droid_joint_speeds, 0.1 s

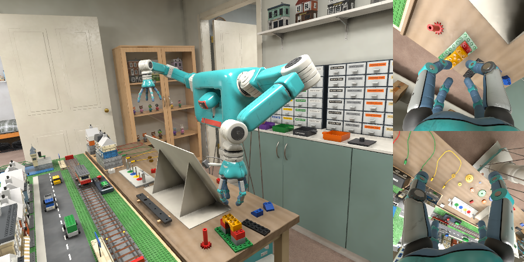R joints 76 101 -55 122 113 -96 -48, 333 -397 1153, 0 1 -100, 0 100 1, 126, tips 0 -73 123, 72 0 123, 0 72 123, -72 0 123. L joints 41 96 -70 99 -88 54 -74, 364 565 890, 8 2 -100, 3 -100 -2, 38, tips 0 27 124, 25 0 124, 0 -25 124, -25 0 124. Torso joints 500. Base. Camera 748 1149 1269, -42 -88 -22, -89 44 -8

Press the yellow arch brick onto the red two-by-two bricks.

[0.00, 0.01, 0.00, 0.00, 0.00, 0.00, -0.01, 0.00, 0.000, 0.000, 0.000, 0.000, 0.000, 0.000, 0.000, 0.000, 0.000, 0.000, 0.000, 0.000, 0.13, 0.55, 0.17, 0.74, 0.16, 0.30, 1.05, 0.23, 0.000, 0.014, -0.002, 0.019, 0.000, -0.004, 0.000, -0.034, -0.006, -0.030, 0.000, -0.007, 0.000, 0.000, 0.000, 0.00]
